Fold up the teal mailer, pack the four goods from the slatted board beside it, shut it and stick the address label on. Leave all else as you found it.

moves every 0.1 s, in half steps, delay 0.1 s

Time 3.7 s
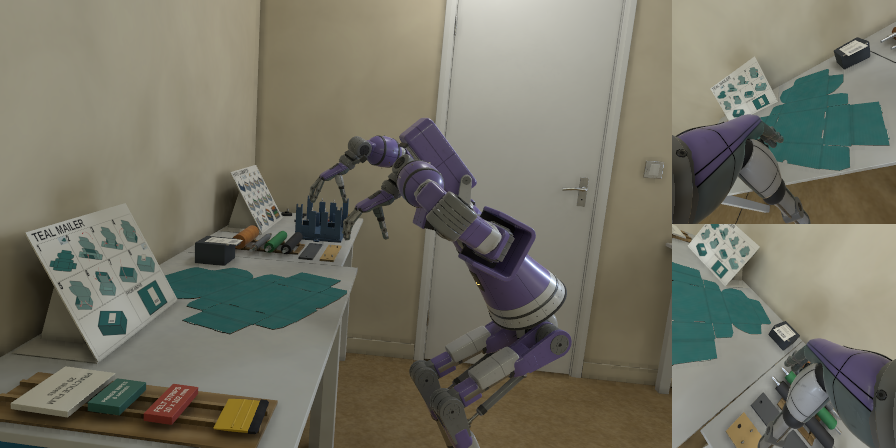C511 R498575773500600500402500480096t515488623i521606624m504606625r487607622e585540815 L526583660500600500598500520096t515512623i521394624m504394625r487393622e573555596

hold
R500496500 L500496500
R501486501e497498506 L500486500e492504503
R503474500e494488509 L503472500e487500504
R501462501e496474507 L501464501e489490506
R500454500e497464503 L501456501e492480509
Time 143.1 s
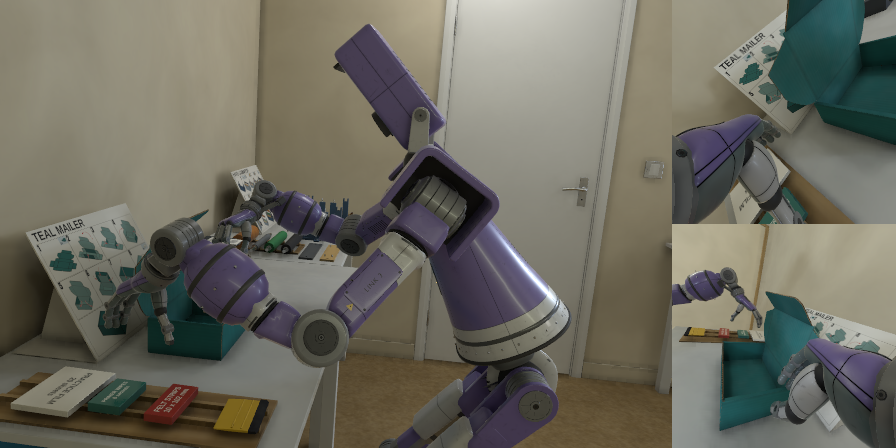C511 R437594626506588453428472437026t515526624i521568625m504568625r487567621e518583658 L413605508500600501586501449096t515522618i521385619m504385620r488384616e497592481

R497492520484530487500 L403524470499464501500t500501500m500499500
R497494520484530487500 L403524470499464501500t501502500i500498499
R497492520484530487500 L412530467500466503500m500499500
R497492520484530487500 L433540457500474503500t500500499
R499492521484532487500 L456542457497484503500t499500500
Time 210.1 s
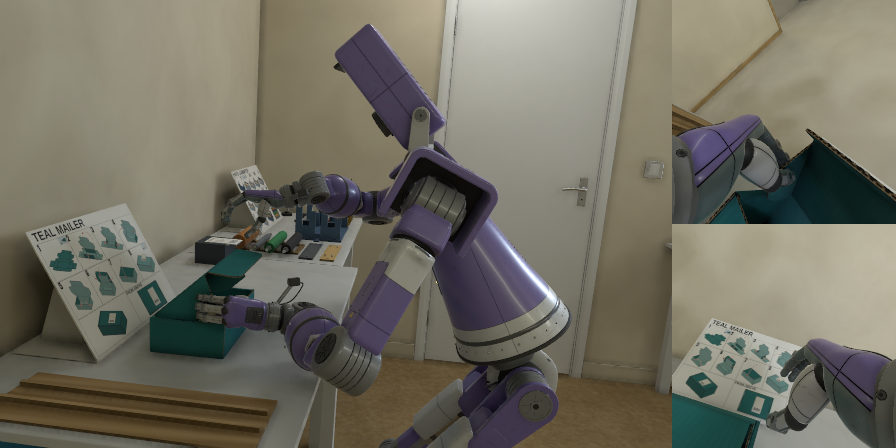C511 R440572612449583476414452518055t515512625i521582625m504583625r487582622e533566676 L434601548407503538537528589000t516464625i521448626m504450625r488450621e510602483

R513500398506496491500e410528435
R510502407504496493500
R509508422
R508512438503498497500
R502514443501500499500
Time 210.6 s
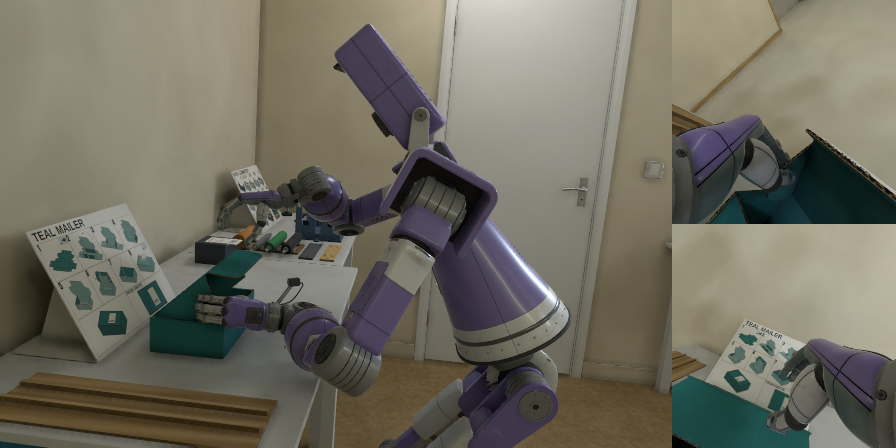C511 R444572588456587479410457510055t515512625i521582625m504583625r487582622e512572661 L434601548407503538537527589000t516464625i521448626m504450625r488450621e510602483

R495514448
R494516446
R494516452e475510459
R497520469e488508478
R501526487
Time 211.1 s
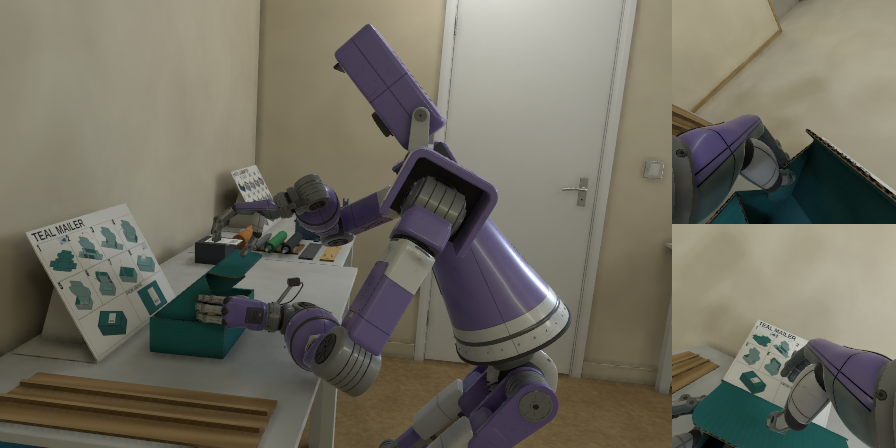C511 R443576574457588479410458510055t515512625i521582625m504583625r487582622e503577648 L434601548407503538537527589000t516464625i521448626m504450625r488450621e510602483

R504528496
R503524500
R501516501
hold
R500502500t500499500
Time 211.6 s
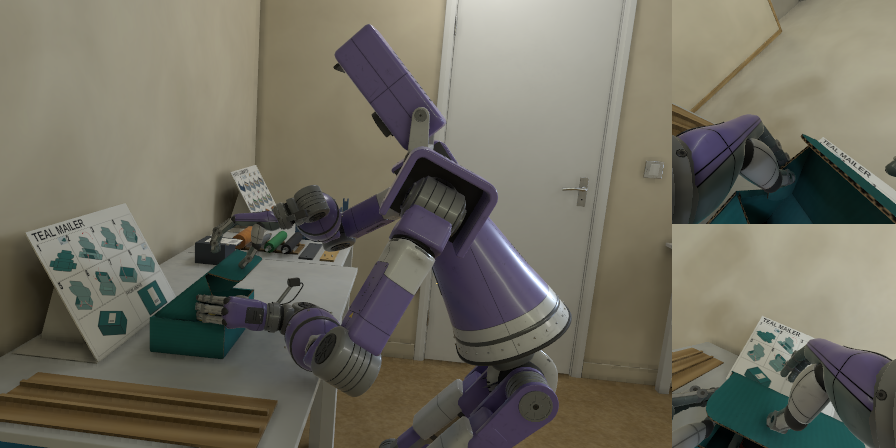C511 R443582572456588479410458510055t515512625i521582625m504583625r487582622e504580647 L434601548407503538537528589000t516465625i521449626m504450625r488450621e510602483

Rt500498499
Lt498494499i500504499
Lt499498500i500501500
Lt500501500i500499500m500499500r500499500
Li500499500m500498500r500498500
Rt500499501 Lt500502499i500499500m500497500r500497500
Lt500503500i500496501m500497500r500497500
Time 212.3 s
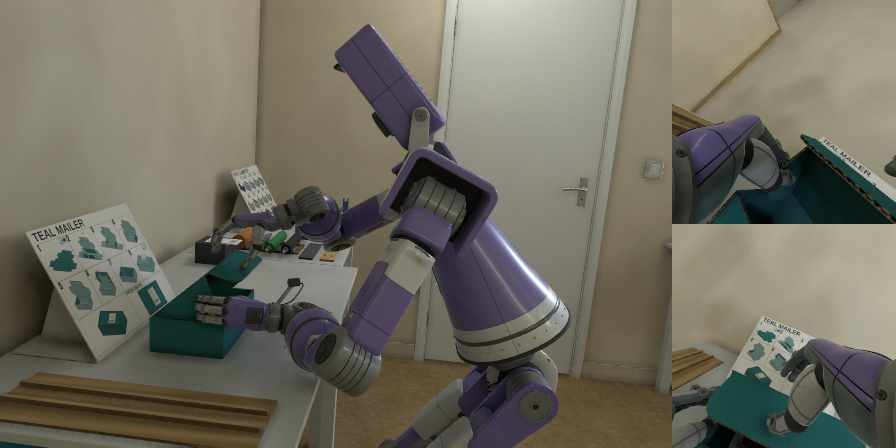C511 R443582572457588479410458510056t515511624i521582625m504583625r487582622e504580647 L434602548408504538537528588003t516466625i521448626m504449624r488449621e510602483

Lt500506499i500492500m500493500r500493500
Lt500505500i500486499m500492501r500491501
Lt499502500i500486500m500493501r500492501
Lt499498500i500496499
L504500499
